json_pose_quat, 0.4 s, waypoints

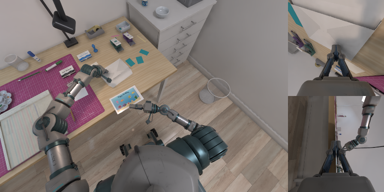R 412 -62 2, 55 83 0, 0 0 100, 1. L 736 -3 25, 46 -37 -81, -23 83 -51, 0. Base. Camera 161 -28 738, 35 -18 -92, -45 -89 0
{"right": {"position": [0.412, -0.062, 0.002], "rotation": [0.203, 0.204, 0.677, 0.678], "gripper": 0.001}, "left": {"position": [0.736, -0.003, 0.025], "rotation": [0.204, -0.173, 0.935, -0.235], "gripper": 0.000}, "base": [0.000, 0.000, 0.000]}

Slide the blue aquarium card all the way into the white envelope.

{"right": {"position": [0.496, -0.113, 0.051], "rotation": [0.066, 0.232, 0.727, 0.643], "gripper": 0.000}, "left": {"position": [0.736, -0.004, 0.021], "rotation": [0.202, -0.173, 0.935, -0.233]}}
